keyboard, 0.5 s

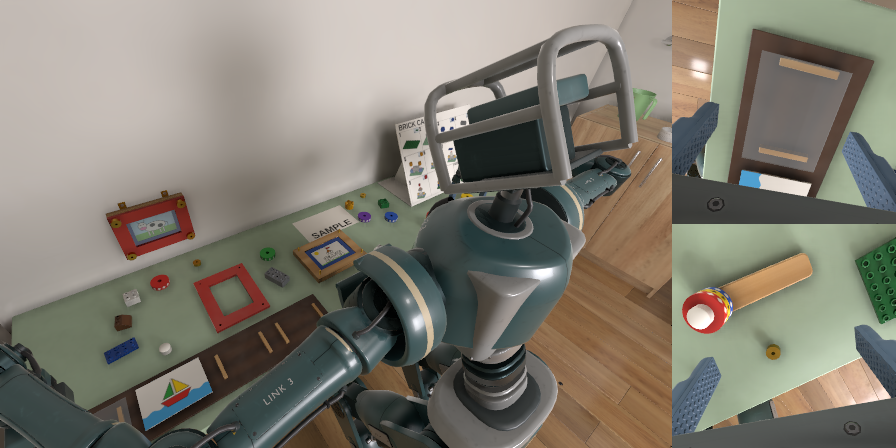R 449 589 880, -1 100 0, 95 1 31, 110. L -421 645 202, 1 100 -1, -59 2 81, 102. Base. Camera 726, 3 64 77, 100 -5 0

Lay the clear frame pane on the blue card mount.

L> a1 f7 s2
